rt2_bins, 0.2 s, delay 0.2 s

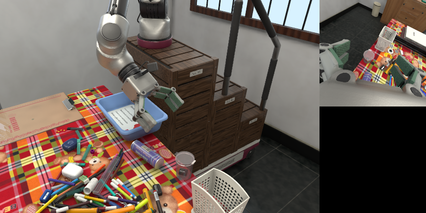R 626 559 186, -27 77 -57, 95 32 -1, 112. Camera 974 1056 612, -46 -70 -54, -84 55 0

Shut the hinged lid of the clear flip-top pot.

1 128 128 128 128 128 128 0
